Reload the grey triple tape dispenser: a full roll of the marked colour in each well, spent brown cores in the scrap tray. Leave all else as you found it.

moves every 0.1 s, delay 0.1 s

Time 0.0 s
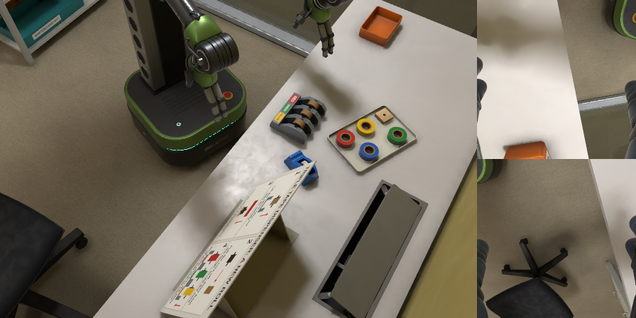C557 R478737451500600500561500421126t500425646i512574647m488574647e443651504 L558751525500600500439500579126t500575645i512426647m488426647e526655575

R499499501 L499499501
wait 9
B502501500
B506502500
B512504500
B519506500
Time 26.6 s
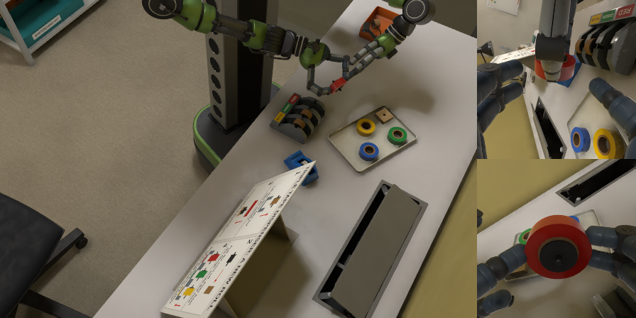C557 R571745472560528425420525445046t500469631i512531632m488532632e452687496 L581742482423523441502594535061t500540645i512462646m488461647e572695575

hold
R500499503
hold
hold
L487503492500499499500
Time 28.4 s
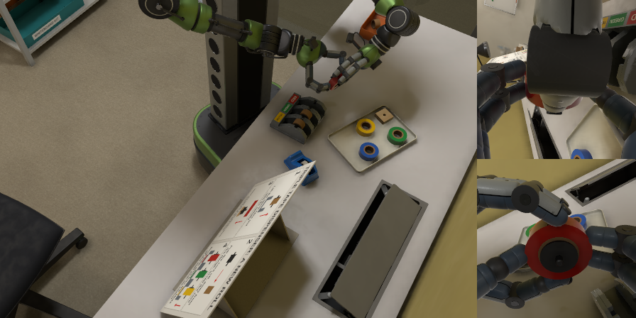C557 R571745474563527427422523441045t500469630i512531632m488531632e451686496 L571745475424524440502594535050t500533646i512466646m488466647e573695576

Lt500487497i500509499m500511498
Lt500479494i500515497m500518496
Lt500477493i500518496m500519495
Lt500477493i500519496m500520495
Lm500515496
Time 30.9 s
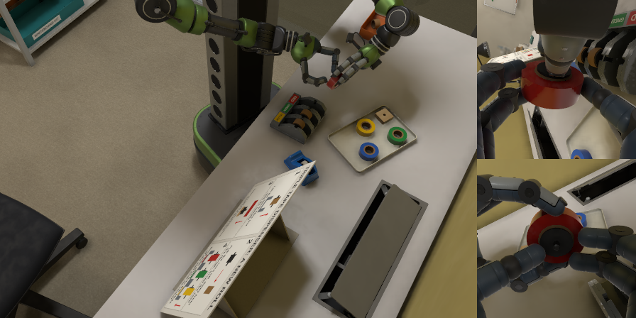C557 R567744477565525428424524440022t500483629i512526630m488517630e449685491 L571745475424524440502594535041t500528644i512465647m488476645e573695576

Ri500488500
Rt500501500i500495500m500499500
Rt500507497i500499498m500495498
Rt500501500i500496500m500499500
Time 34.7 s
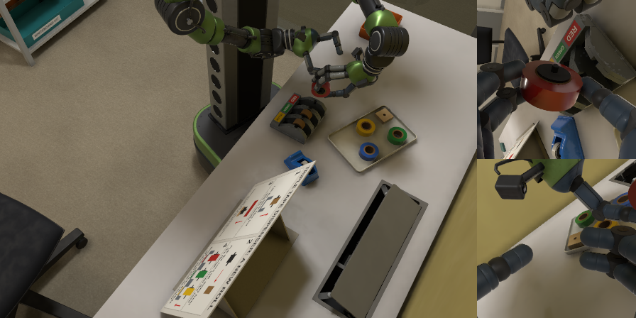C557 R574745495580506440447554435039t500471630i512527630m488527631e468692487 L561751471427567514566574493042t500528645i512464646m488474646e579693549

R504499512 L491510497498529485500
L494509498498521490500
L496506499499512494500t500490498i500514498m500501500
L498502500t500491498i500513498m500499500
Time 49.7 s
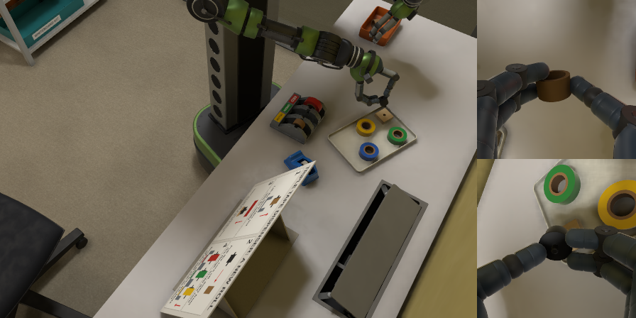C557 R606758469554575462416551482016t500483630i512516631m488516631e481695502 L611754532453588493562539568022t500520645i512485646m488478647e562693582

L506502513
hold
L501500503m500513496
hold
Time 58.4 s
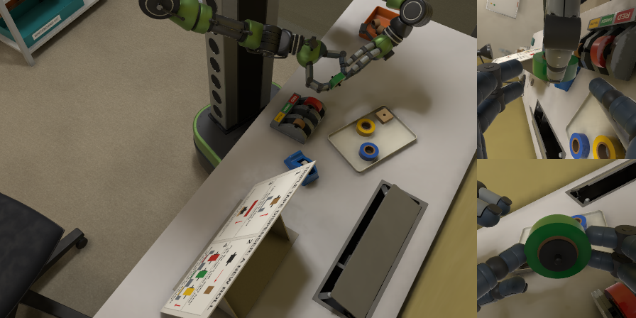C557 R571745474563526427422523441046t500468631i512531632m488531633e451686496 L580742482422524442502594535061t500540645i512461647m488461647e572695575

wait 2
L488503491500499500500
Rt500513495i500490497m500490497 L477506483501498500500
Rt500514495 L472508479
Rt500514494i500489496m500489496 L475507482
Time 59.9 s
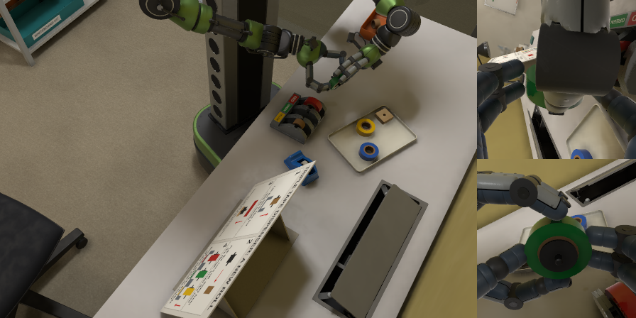C557 R571745474563526427422523441045t500469631i512531632m488531632e451686495 L571744475424524440501593536054t500535645i512465647m488465647e574695575

Li500505500m500505500
Lm500505500
Lt500497500i500502500m500503500
Lt500487497i500508498m500507498
Lt500478494i500514496m500514496
Lt500477493i500517495m500516495
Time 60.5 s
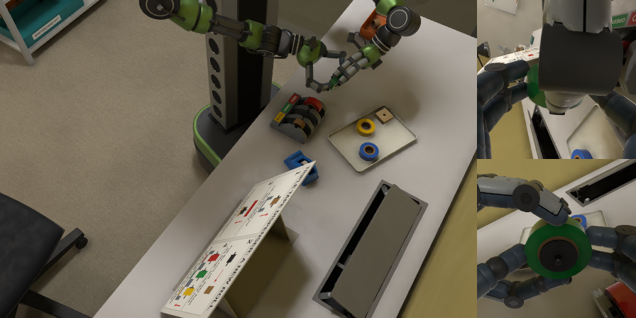C557 R571745474563526427422523441045t500469631i512531632m488531632e451686495 L571744475424524440501593536048t500533645i512468647m488469647e574695575

Lt500477494i500519496m500517496
Li500520496
Rt500510496i500492497m500492497 Li500522495m500507499
Rt500503499i500497499m500497499 Lt500479494m500504499
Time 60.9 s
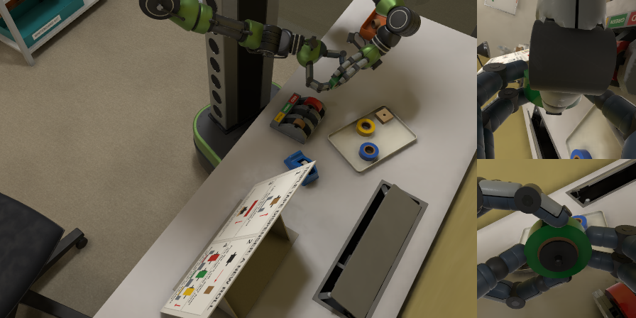C557 R571744474563526427422523441045t500469631i512531632m488531632e451686495 L571744475424524440501593536041t500530644i512466646m488478644e574695575

Rt500499501i500500501m500501501
Rt500498504i500502504m500502504 Lt500481495i500522495m500503500
hold
Lt500482495i500521495
R499499502 Lt500483495
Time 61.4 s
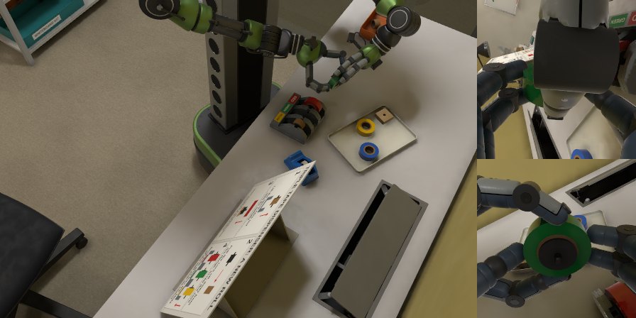C557 R571745474563526427422523441051t500466634i512534635m488533635e451686495 L572744475424524440501593536041t500529644i512466647m488477645e574695575

R493497507500499500500 Lt500484496i500521495m500503499
R488495513501498500500 Lt500485496
R488495512 Li500520495m500502499
Lm500502500
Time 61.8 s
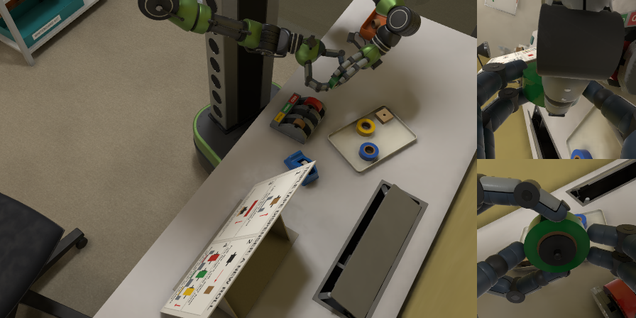C557 R569744476564527428423524441051t500465635i512534636m488533636e449685492 L572744475424524440501593536041t500530644i512466647m488477645e574695575

hold
Rt500501495i500498495m500499495
Rt500509495i500490495m500491495
Rt500509496m500491495
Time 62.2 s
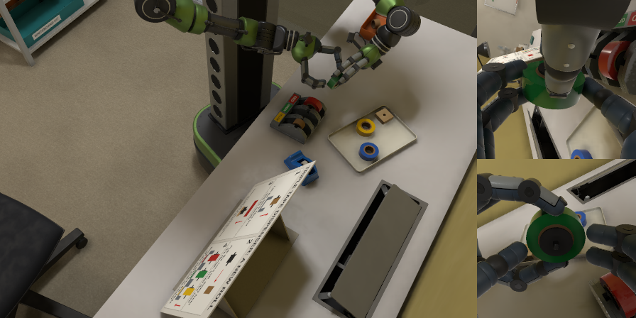C557 R568743477564527428423524440048t500467632i512532633m488532634e448685491 L571744475424524440502593536042t500529644i512466647m488476645e574695575

Rt500509498i500491498m500491498
Rt500512499i500487499m500488499
Rt500512500i500488500m500488500
Rt500504498i500497499m500497499
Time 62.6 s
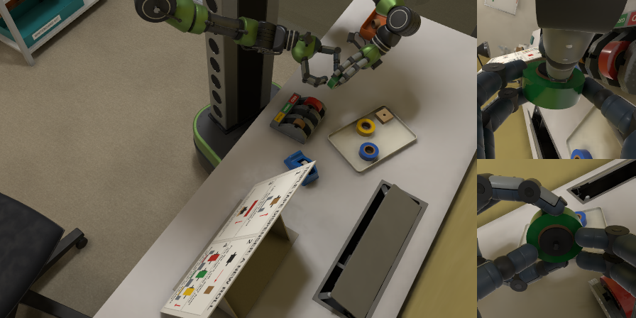C557 R568743477564527428423524440027t500477630i512521631m488522631e448685491 L572744475424524440501593536042t500529644i512466647m488476645e574695575

Rt500502500i500498500m500498500
Rt500503499i500498499m500498499
Rt500509496i500493497m500493497
Rt500501500i500499500m500499500
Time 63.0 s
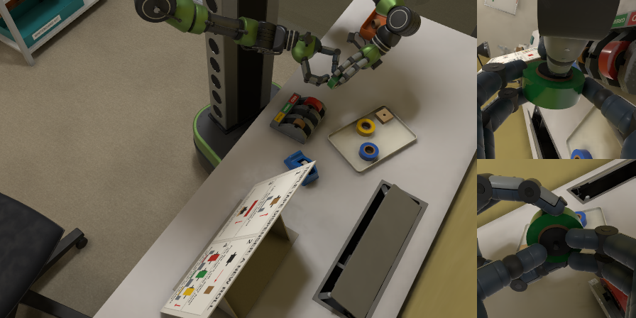C557 R568743477564527428423524440015t500484629i512515630m488516630e448685491 L572744475424524440502593536042t500529644i512466647m488476645e574695575

Rt500504498i500496499m500496499
Rt500498503i500501502m500500502
Rt500502500i500498500m500498500
Rt500498502i500501501m500500501
R500500500
Ri500501501
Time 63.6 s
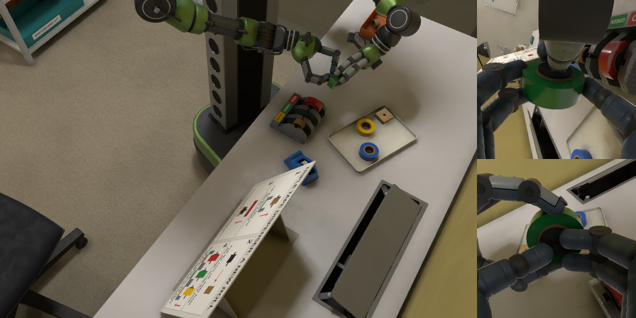C557 R568743477564527428423524440007t500488629i512512630m488512630e448685491 L571744475424524440502593536042t500529644i512466647m488476645e574695575

hold
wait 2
R501500500
R503500498
R505501496
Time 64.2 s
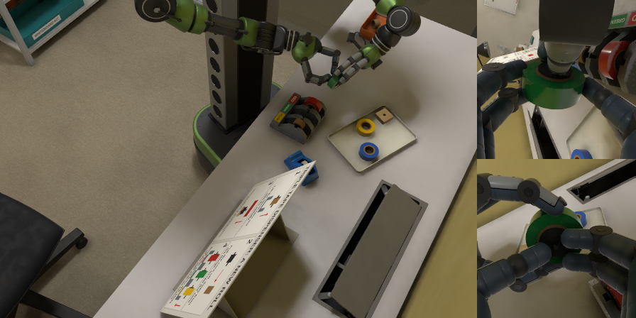C557 R568744477564527428423524440008t500487629i512512631m488512630e449685491 L571744475424524440502593536042t500529644i512466647m488476646e574695575

R506502494
R506503493t500499501
R505503494
hold
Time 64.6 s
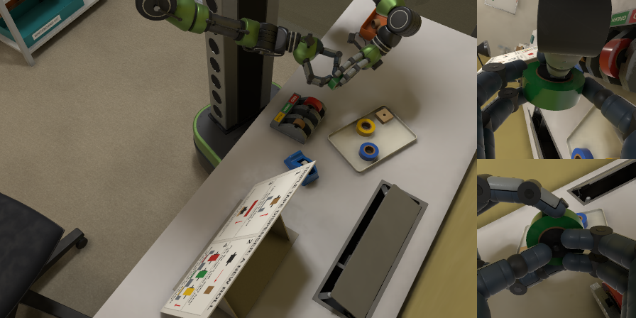C557 R569744476564527428424524440008t500487628i512512630m488512630e449685493 L572744474424524440502593536042t500530644i512466647m488476646e574695575

Rt500498502
Rt500498503i500501502
Rt500497503
Rt500497504i500502503 Lt500486497m500501500
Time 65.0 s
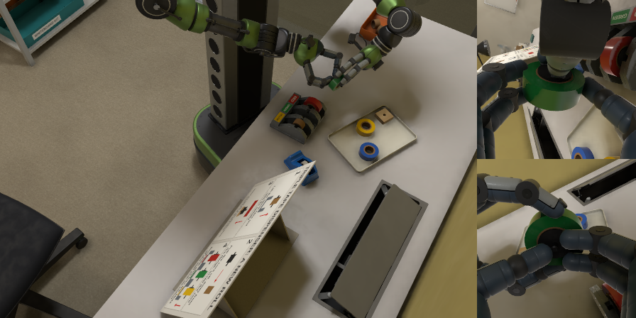C557 R569744475565526428424524440007t500488628i512511629m488512630e449685494 L572744474424524440502593536042t500530644i512466647m488476646e574695575

R502501499t500492504i500507503m500505500 Lt500487497i500516496
R500499502t500481503i500518502m500514500 Lt500488497m500499500
R496498506t500476503i500523502m500514500 L495500504500502500500
R494496510t500477502i500522502m500511500 L492500500499508496500t500489498m500499500
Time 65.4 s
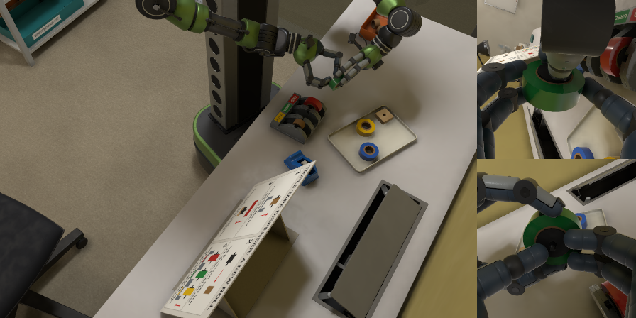C557 R569744475564527428424524440030t500475630i512522630m488522630e449685494 L572744474424524440501593536042t500529644i512465646m488475646e574695575

R491496512500500500500i500515501 L488500495497515492500t500490498
R493497515501499497500t500501499 L485498489495524487500i500516497m500499501
R497498518502498493500t500507499i500497500 L482496485495531484500t500491498
R504501523503496488500t500508499i500492500 L480496482496537481500
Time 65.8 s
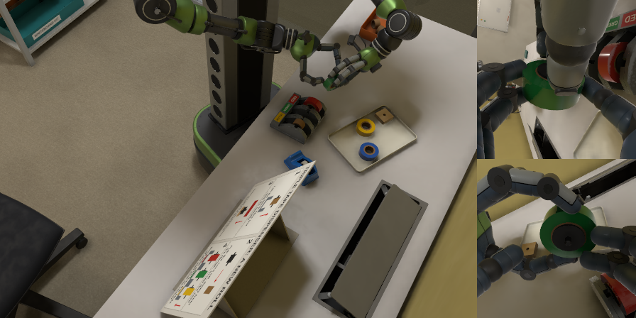C557 R567743479565526429424525440050t500465630i512536631m488527630e448685489 L568744473417529452515594531042t500529644i512465646m488475646e576695572

R510504527504494484500t500505499 L479496482496540479500i500517496m500498500
R514506531505493481500i500494499 L479500482496541477500
R516507533505492479500 L479504484496542476500
R516506534505492479500t500501500 L478508485496542476500
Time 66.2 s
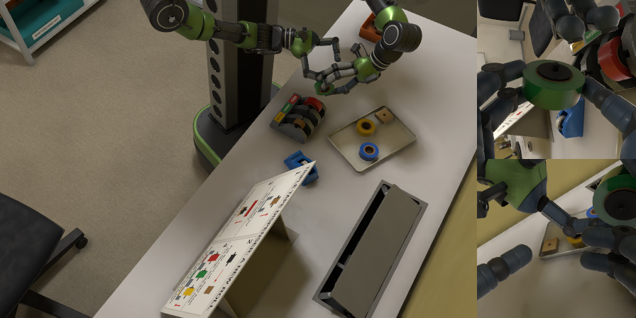C557 R571744488574516434435542437039t500471629i512527630m488527630e458688484 L561745467414550492549586512042t500530644i512465646m488475646e581694554

R515505532505492480500 L478511486495541477500
R513502529504493483500 L479513487494539478500
R509501524504494487500 L480514488493537480500i500516497
R506499516503496491500 L483514490493532484500
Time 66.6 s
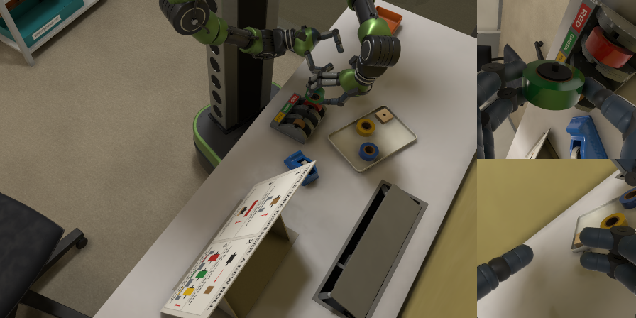C557 R574745496580505440448556435038t500472629i512527630m488527630e467691487 L556749464429567519566574486042t500530644i512465646m488475646e580692543

L487513492494526488500
L492509495495516493500
L496505498497509496500
R500500502
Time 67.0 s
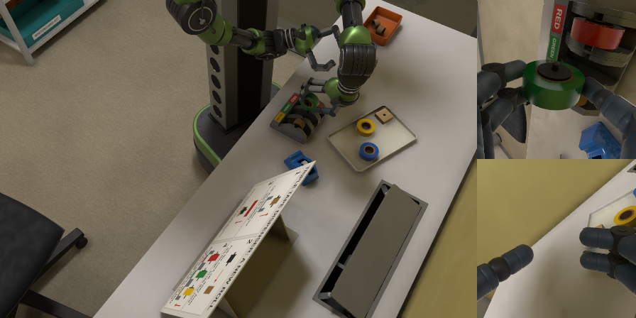C557 R576745499582502443453560435038t500472629i512527630m488527630e471692488 L552753462445577532568564464042t500530644i512465646m488475646e576689536

L499500501
hold
hold
hold
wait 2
